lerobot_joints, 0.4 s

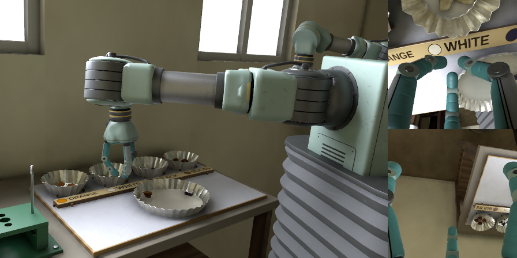R joints 103 23 -84 104 -117 121 132, 448 -64 259, 0 0 -100, 0 100 0, 142, tips 0 -82 147, 71 41 147, -71 41 147. L joints 89 73 -100 91 -115 95 -59, 443 480 79, -3 -7 -100, 67 -74 3, 19, tips 0 18 147, 15 -9 147, -15 -9 147. Torso joints 346. Base. Camera -560 646 468, 91 -33 -24, -32 -94 9
{"right_j1.pos": 102.9, "right_j2.pos": 22.8, "right_j3.pos": -84.1, "right_j4.pos": 103.9, "right_j5.pos": -117.0, "right_j6.pos": 120.6, "right_j7.pos": 131.5, "right_grip.pos": 100, "right_thumb_x.pos": 0.0, "right_thumb_y.pos": -81.8, "right_thumb_z.pos": 146.7, "right_index_x.pos": 70.7, "right_index_y.pos": 40.8, "right_index_z.pos": 146.7, "right_middle_x.pos": -70.7, "right_middle_y.pos": 40.8, "right_middle_z.pos": 146.7, "left_j1.pos": 89.4, "left_j2.pos": 72.8, "left_j3.pos": -99.9, "left_j4.pos": 91.2, "left_j5.pos": -114.6, "left_j6.pos": 95.3, "left_j7.pos": -58.9, "left_grip.pos": 13, "left_thumb_x.pos": 0.0, "left_thumb_y.pos": 17.6, "left_thumb_z.pos": 146.9, "left_index_x.pos": 14.9, "left_index_y.pos": -8.7, "left_index_z.pos": 146.7, "left_middle_x.pos": -15.0, "left_middle_y.pos": -8.6, "left_middle_z.pos": 146.6, "t1.pos": 346.0, "forward.pos": 0.0, "left.pos": 0.0, "turn_left.pos": 0.0}

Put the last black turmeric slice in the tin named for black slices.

{"right_j1.pos": 102.9, "right_j2.pos": 22.8, "right_j3.pos": -84.1, "right_j4.pos": 103.9, "right_j5.pos": -117.0, "right_j6.pos": 120.6, "right_j7.pos": 131.5, "right_grip.pos": 100, "right_thumb_x.pos": 0.0, "right_thumb_y.pos": -81.8, "right_thumb_z.pos": 146.7, "right_index_x.pos": 70.7, "right_index_y.pos": 40.8, "right_index_z.pos": 146.8, "right_middle_x.pos": -70.7, "right_middle_y.pos": 40.8, "right_middle_z.pos": 146.8, "left_j1.pos": 86.0, "left_j2.pos": 70.2, "left_j3.pos": -95.8, "left_j4.pos": 112.9, "left_j5.pos": -121.1, "left_j6.pos": 95.5, "left_j7.pos": -16.5, "left_grip.pos": 13, "left_thumb_x.pos": 0.0, "left_thumb_y.pos": 17.7, "left_thumb_z.pos": 146.9, "left_index_x.pos": 14.8, "left_index_y.pos": -8.2, "left_index_z.pos": 147.0, "left_middle_x.pos": -15.3, "left_middle_y.pos": -8.9, "left_middle_z.pos": 146.7, "t1.pos": 346.0, "forward.pos": 0.0, "left.pos": 0.1, "turn_left.pos": 0.0}
